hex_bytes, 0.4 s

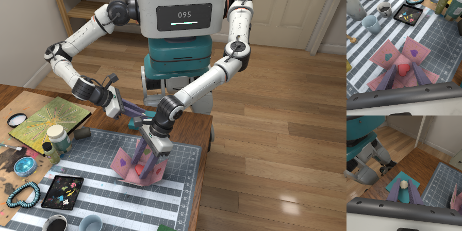R -127 723 696, 67 71 22, 31 0 -95, 27. L -121 745 464, -43 87 -25, -51 0 86, 56. Base. Camera 767, 0 72 69, 100 1 0

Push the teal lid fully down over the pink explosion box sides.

82D8017D2800800800FFF8BE8005C78008008008F8800800800
